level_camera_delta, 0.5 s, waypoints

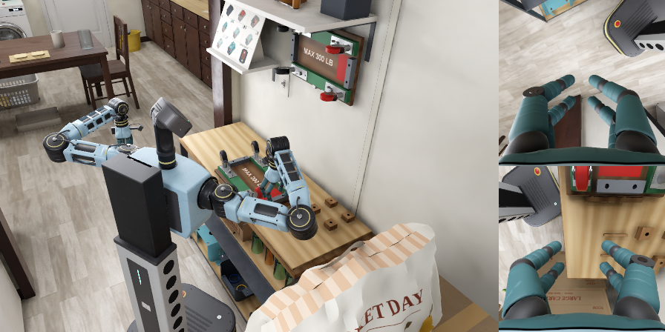R 108 942 1183, 0 100 1, 85 -1 53, 55, tips 18 -36 131, 19 36 131, -19 36 131, -19 -36 131. L -563 964 1532, 0 100 0, 15 0 -99, 19, tips 18 17 131, 19 -18 131, -19 -18 131, -19 17 131. Base. Camera 1129, 0 57 82, 100 -1 0

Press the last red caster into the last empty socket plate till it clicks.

R506499490498500500501t500500500i500500500m500500500r500500500 L500500500500500500499t500499500i500500499m500500500r500500500 B500500500
